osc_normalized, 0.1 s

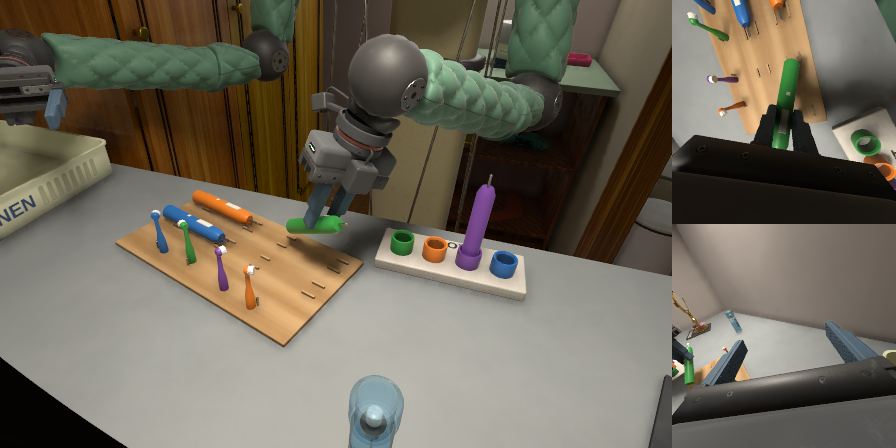R 837 -162 217, 55 83 -13, 83 -55 0, 110. L 621 180 97, 20 -29 -94, -82 47 -32, 22. Camera 1000 456 419, -68 -45 -58, -57 82 3

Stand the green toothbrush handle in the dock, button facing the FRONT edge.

[0.000, 0.000, 0.000, 0.000, 0.000, 0.000, -1.00, -0.039, 0.029, 0.027, 0.085, -0.060, -0.053, 0.99]
